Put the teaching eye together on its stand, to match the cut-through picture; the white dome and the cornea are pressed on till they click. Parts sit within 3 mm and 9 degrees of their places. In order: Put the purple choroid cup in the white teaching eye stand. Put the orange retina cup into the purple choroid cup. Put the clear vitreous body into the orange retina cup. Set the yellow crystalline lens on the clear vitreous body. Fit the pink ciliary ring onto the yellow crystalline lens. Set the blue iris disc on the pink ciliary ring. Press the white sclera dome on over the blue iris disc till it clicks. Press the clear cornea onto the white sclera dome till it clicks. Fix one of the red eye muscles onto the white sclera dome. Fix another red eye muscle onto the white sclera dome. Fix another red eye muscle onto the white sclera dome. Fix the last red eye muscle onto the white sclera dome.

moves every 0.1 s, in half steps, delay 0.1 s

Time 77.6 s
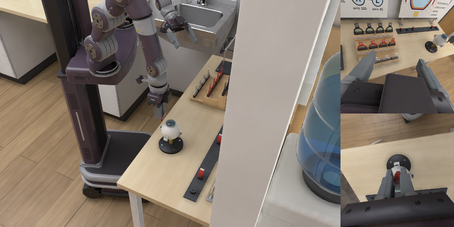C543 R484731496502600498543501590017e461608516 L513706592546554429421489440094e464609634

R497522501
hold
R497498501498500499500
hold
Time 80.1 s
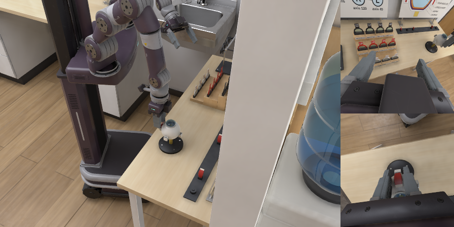C543 R485738496498600500544501590028e467615510 L513706592546554429421489440094e464609634

R510450504497492501500
R526446507491480499508
R557454514482462496500
R586468520473446495500
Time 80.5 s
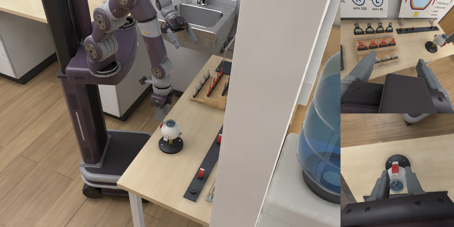C543 R488729497499600495535505594036e464610515 L513706592546554429421489440094e464609634

R603482524468434494500
R607494524469430497500
R611504526474428500500
R612510527480426506500
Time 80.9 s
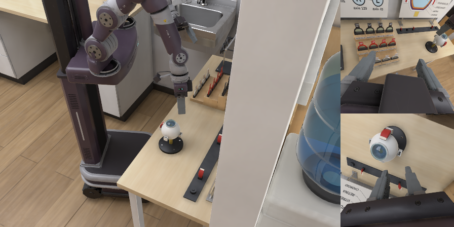C543 R513727503510596474483527595036e473612528 L513706592546554429421489440094e464609634

R609514525488428512500
R605520525495434516500
R596524524503440518500
R591526521508446521500
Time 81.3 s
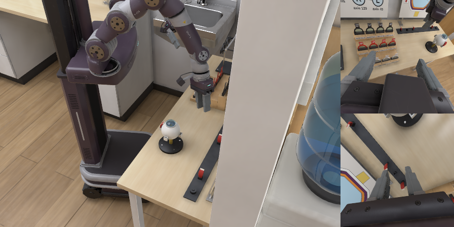C543 R535730509511596474439527574036e485622531 L513706592546554429421489440094e464609634

R589532520514450523500
R588542521520452524500
R577554520521458523500
R563560516517468518500
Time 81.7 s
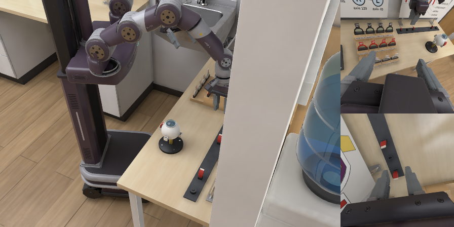C543 R553738513500599487414507551036e498640530 L513706593546554429421489440094e464609634

R536556510511480509500
R511544505
R500524500
hold
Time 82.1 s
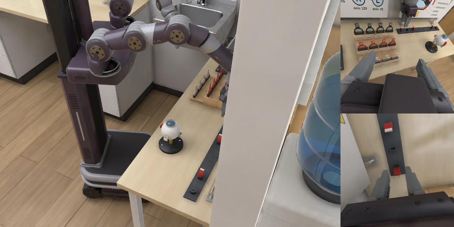C543 R558748514496600491410500543036e503653529 L513706592546554429421489440094e464609634

R497500501501500498500
R497500501
R500502500
R501510498
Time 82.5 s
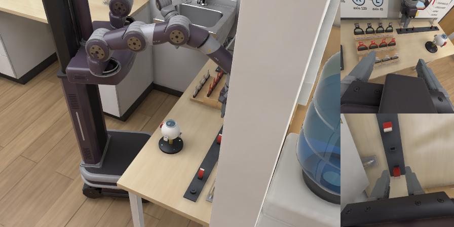C543 R557748514497600491410501543036e503653529 L513706592546554429421489440094e464609634

R502520497501502498500
R500530496
R499534497
R498528499
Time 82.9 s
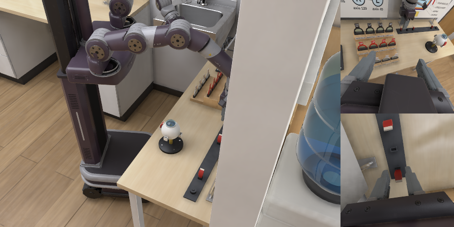C543 R558753514497600492410501544036e503656528 L513706592546554429421489440094e464609634

R499518502
R499508502
hold
hold
